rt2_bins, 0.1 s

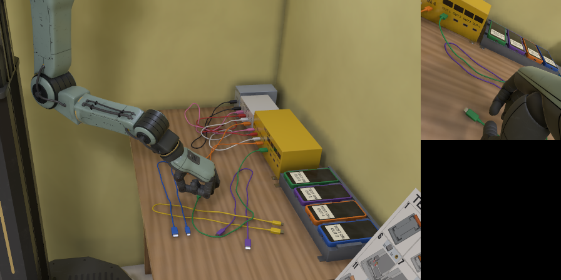R 411 -171 29, 0 12 -99, 98 -22 -2, 3, tips 22 41 129, 24 73 131, 8 52 89, -13 48 80. Base. Camera 197 -1261 830, 19 85 -49, 98 -19 5

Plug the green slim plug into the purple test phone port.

0 129 129 123 127 128 128 249 128 128 128 128 128 128 128 128 128 128 128 128 128 128 128
